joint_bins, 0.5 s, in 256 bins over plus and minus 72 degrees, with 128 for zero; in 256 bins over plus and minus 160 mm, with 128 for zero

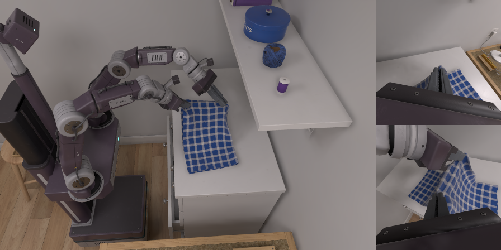R joints -25 7 87 10 45 -15, 494 50 1052, 55 39 -73, 58 -81 0, 3. L joints -5 30 57 27 50 -36, 651 51 1052, 65 -40 -65, -52 -85 0, 3. Torso joints 479. Camera 454 -729 1842, 4 64 -76, 100 -6 0

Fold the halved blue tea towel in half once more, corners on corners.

145 116 107 142 159 112 0 117 122 106 117 140 149 13 128
